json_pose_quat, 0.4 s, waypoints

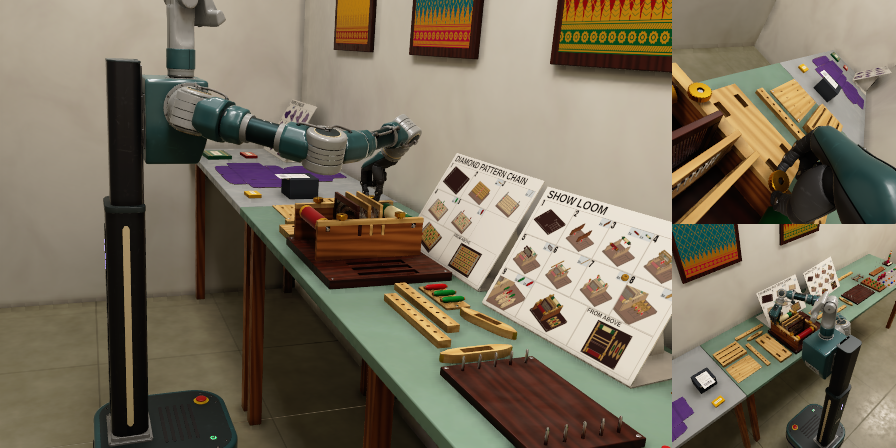R 572 -108 941, 0 0 -100, -26 97 0, 11, tips 12 28 124, 17 64 125, 6 45 69, -10 42 62, -22 40 57. Base. Camera -188 -1878 1348, 34 91 -25, 94 -34 5
{"arm": {"position": [0.572, -0.108, 0.941], "rotation": [0.000, -0.130, 0.991, 0.000], "gripper": 0.011, "thumb": [0.012, 0.028, 0.124], "index": [0.017, 0.064, 0.125], "middle": [0.006, 0.045, 0.069], "ring": [-0.010, 0.042, 0.062], "little": [-0.022, 0.040, 0.057]}, "base": [0.000, 0.000, 0.000]}

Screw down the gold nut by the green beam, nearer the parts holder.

{"arm": {"rotation": [-0.002, -0.125, 0.992, 0.002], "gripper": 0.018, "thumb": [0.014, 0.023, 0.124], "index": [0.015, 0.069, 0.125], "middle": [0.006, 0.045, 0.068], "little": [-0.021, 0.040, 0.057]}, "base": [0.000, -0.001, 0.000]}
